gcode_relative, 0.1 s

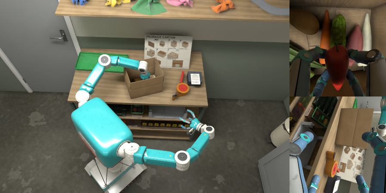R 520 -319 166, -1 93 -37, 69 28 67, 110, tips 0 -62 123, 62 0 123, 0 62 123, -62 0 124. L 580 167 101, 20 1 -98, 93 32 19, 42, tips 0 30 122, 29 0 122, 0 -25 122, -27 0 122. Base. Camera -206 -681 1642, 36 40 -84, 74 -67 0

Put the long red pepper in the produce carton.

T1 G91 G1 X0.0 Y0.0 Z0.0 A0.0 B0.0 C0.0 S110.6
T2 G91 G1 X-0.2 Y-0.3 Z-11.0 A0.0 B0.0 C0.0 S26.9
T2 M100 (ring) 0.0 -1.0 0.0
